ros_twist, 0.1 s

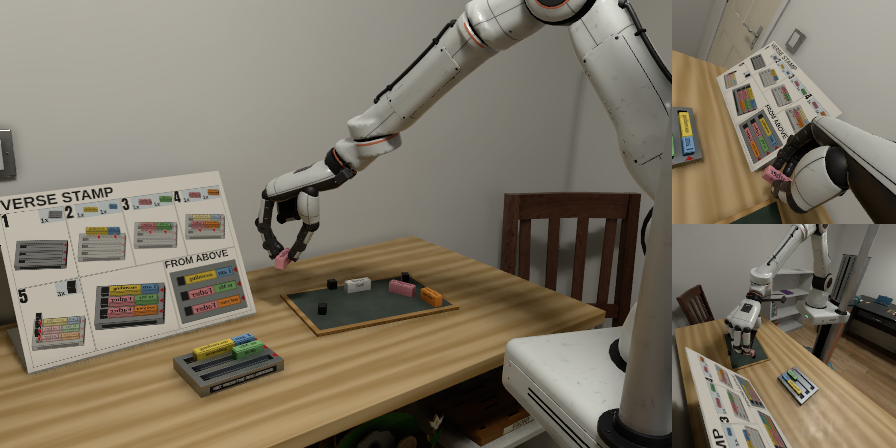R 620 417 137, 12 9 -99, 52 84 14, 13, tips 21 49 176, 34 83 178, 9 83 178, -15 61 80, -31 59 72. Camera -533 620 548, 92 -24 -29, -25 -97 2

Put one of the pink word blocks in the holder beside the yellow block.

twist: {linear: {x: -0.174, y: 0.206, z: 0.057}, angular: {x: 0.22, y: 0.04, z: -0.74}}
gripper: {position: 0.000}
thumb: {thumb_x: 0.000, thumb_y: 0.000, thumb_z: 0.000}
index: {index_x: 0.000, index_y: 0.000, index_z: 0.000}
middle: {middle_x: 0.000, middle_y: 0.000, middle_z: 0.000}
ring: {ring_x: 0.000, ring_y: 0.000, ring_z: 0.000}
little: {little_x: 0.000, little_y: 0.000, little_z: 0.000}
